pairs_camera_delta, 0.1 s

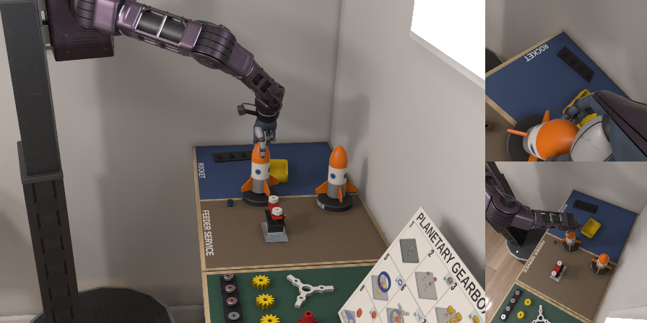R 52 -25 1718, 3 99 16, -12 -15 98, 44, tips 12 12 104, 20 68 105, 5 68 105, -8 34 51, -17 33 46. Base. Camera 873, 1 -90 -44

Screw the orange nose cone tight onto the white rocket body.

position x=+1 y=+2 z=+0 rotation rx=-0.3 ry=+23.8 rz=+11.6 grip=-15 thumb thumb_x=+2 thumb_y=+30 thumb_z=-8 index index_x=-1 index_y=-15 index_z=-2 middle middle_x=+0 middle_y=-15 middle_z=-4 ring ring_x=+0 ring_y=+0 ring_z=-2 little little_x=+0 little_y=+0 little_z=-2 | base forward=+0 left=+0 turn_left=+0.0
